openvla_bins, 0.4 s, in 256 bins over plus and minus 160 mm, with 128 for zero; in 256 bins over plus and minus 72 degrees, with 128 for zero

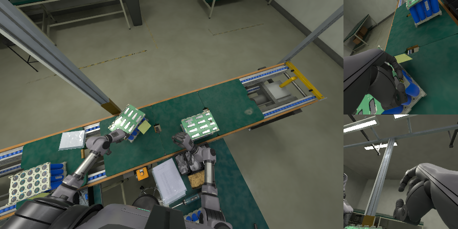R 1 148 718, -90 -26 35, -8 -70 -71, 7, tips 16 31 108, 22 62 109, 5 43 74, -11 40 66, -27 38 59. L -354 182 864, 0 38 93, -72 64 -26, 3, tips 16 -34 108, 22 -59 109, 5 -44 74, -11 -40 66, -27 -38 59. Base. Camera 1829, 0 -36 -93

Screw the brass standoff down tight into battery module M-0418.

128 128 128 128 128 128 19 128 128 128 128 128 128 128 128 128 128 128 128 128 128 128 126 129 127 128 101 59 8 128 128 128 128 128 128 128 128 128 128 128 128 128 128 128 128 128 128
